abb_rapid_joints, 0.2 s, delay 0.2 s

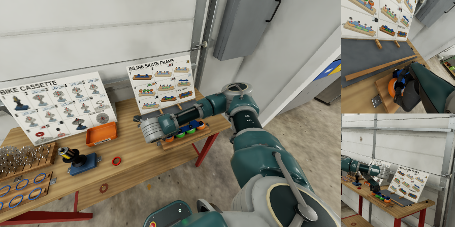R joints 80 41 -102 128 50 -111 144, 427 -138 47, 2 0 -100, 55 -84 1, 5, tips 13 32 107, 19 60 108, 7 45 63, -10 43 56, -22 41 51. Torso joints 700. Base. Head -23 48. Camera 130 -31 570, 62 -26 -74, -39 -92 0
MoveAbsJ [80.1,40.9,-101.7,128.0,50.3,-111.3,143.9], vmax, fine, tool0;
g_MoveTo 5.2;
Set_thumb [13.2,32.4,106.9];
Set_index [19.0,60.3,107.8];
Set_middle [6.5,44.8,62.7];
Set_ring [-10.5,42.9,56.3];
Set_little [-21.8,41.3,51.2];
Set_torso [700.4];
Set_base [0.0,0.0,0.0];
Set_head [-22.7,47.8];

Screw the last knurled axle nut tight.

MoveAbsJ [80.7,41.4,-102.5,128.7,51.3,-111.4,144.6], vmax, fine, tool0;
g_MoveTo 0.0;
Set_thumb [15.2,38.4,104.0];
Set_index [20.0,54.2,104.9];
Set_middle [6.5,44.9,62.6];
Set_ring [-10.7,43.2,56.1];
Set_little [-21.3,41.1,52.0];
Set_torso [701.3];
Set_base [-0.1,0.0,0.0];
Set_head [-22.5,47.8];
